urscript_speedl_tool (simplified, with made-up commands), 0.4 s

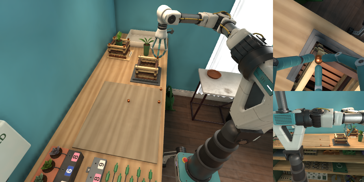R 176 582 946, 0 100 0, -18 0 -98, 17, tips 0 -16 199, 12 7 199, -12 7 199. Base. Camera 721, 2 71 70, 100 -3 0

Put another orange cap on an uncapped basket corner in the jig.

speedl(in_tool([-0.008, 0.023, -0.058, 0.00, 0.00, 0.00]), a=5)
rq_move(211)
set_thumb([0.000, -0.006, 0.000])
set_index([0.007, 0.003, 0.000])
set_middle([-0.005, 0.002, 0.000])
set_base([0.000, 0.000, 0.000])
